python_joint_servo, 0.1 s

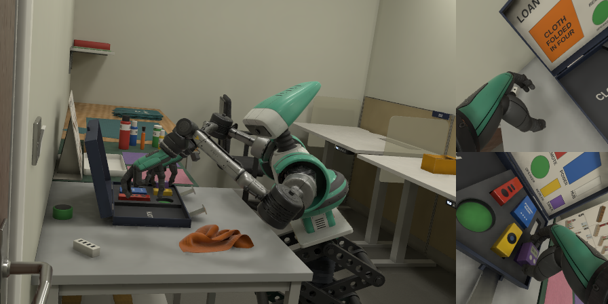R joints 132 26 -94 107 65 -88 62, 587 -25 45, 7 -30 -95, 97 23 -1, 40, tips 14 19 124, 24 74 125, 6 74 125, -10 42 56, -22 42 51. L joints 104 74 -50 99 74 -89 27, 602 401 128, -2 -1 -100, -99 -13 2, 71, tips 15 -3 124, 24 -87 125, 6 -91 125, -10 -40 66, -22 -39 60. Torso joints 55. Base. Camera 455 1794 541, -5 -98 -19, -99 3 12
right.servo_j([2.300, 0.457, -1.648, 1.869, 1.141, -1.541, 1.077])
right.gripper.move(0.040)
right.move_thumb(0.014, 0.019, 0.124)
right.move_index(0.024, 0.074, 0.125)
right.move_middle(0.006, 0.074, 0.125)
right.move_ring(-0.010, 0.042, 0.056)
right.move_little(-0.022, 0.042, 0.051)
left.servo_j([1.823, 1.294, -0.872, 1.735, 1.296, -1.547, 0.479])
left.gripper.move(0.071)
left.move_thumb(0.015, -0.003, 0.124)
left.move_index(0.024, -0.087, 0.125)
left.move_middle(0.006, -0.091, 0.125)
left.move_ring(-0.010, -0.040, 0.066)
left.move_little(-0.022, -0.039, 0.060)
torso.move(0.055)
base.move(0.000, 0.000, 0.000)

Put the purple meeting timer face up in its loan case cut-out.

right.servo_j([2.300, 0.446, -1.672, 1.880, 1.095, -1.545, 1.094])
right.gripper.move(0.025)
right.move_thumb(0.016, 0.050, 0.115)
right.move_index(0.022, 0.059, 0.122)
right.move_middle(0.006, 0.059, 0.121)
right.move_ring(-0.010, 0.043, 0.056)
right.move_little(-0.021, 0.042, 0.051)
left.servo_j([1.824, 1.210, -0.908, 1.571, 1.107, -1.553, 0.600])
left.gripper.move(0.054)
left.move_thumb(0.015, -0.012, 0.124)
left.move_index(0.024, -0.081, 0.125)
left.move_middle(0.006, -0.080, 0.125)
left.move_ring(-0.010, -0.041, 0.067)
left.move_little(-0.021, -0.040, 0.061)
